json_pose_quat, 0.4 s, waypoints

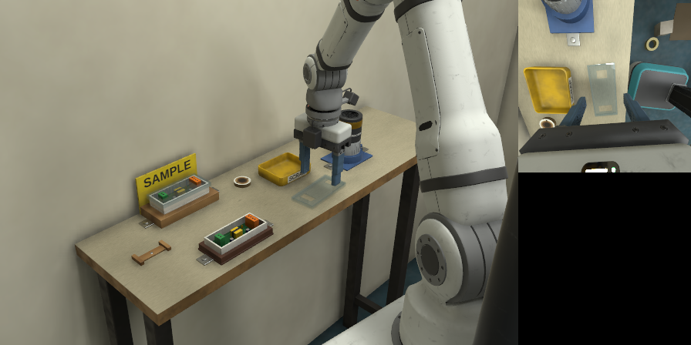R 515 -156 51, 0 0 -100, -98 -22 0, 69. Base. Camera -256 561 654, 70 -51 -50, -59 -81 -1
{"arm": {"position": [0.515, -0.156, 0.051], "rotation": [0.001, 0.780, -0.626, -0.001], "gripper": 0.069}, "base": [0.000, 0.000, 0.000]}

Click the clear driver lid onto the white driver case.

{"arm": {"position": [0.517, -0.158, 0.013]}}
